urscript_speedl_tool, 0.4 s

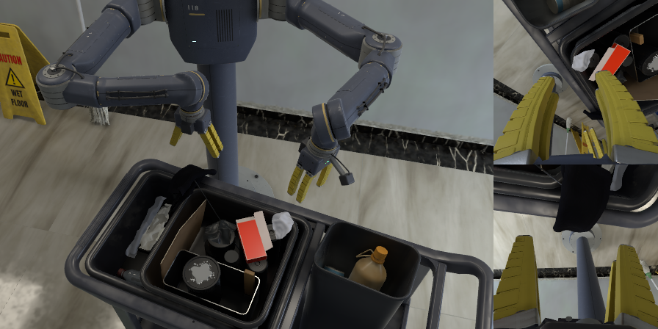R -154 1034 909, 0 100 0, -94 0 35, 110. L 152 942 690, -14 99 -3, -70 -12 -70, 60. Camera 2085, 0 78 63, 100 0 0

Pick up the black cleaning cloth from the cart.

speedl(in_tool([0.007, -0.009, 0.018, 0.00, 0.00, 0.01]), a=5) # right
rq_move(0) # right
speedl(in_tool([-0.102, 0.002, 0.001, 0.13, -0.57, -0.29]), a=5) # left
rq_move(136) # left
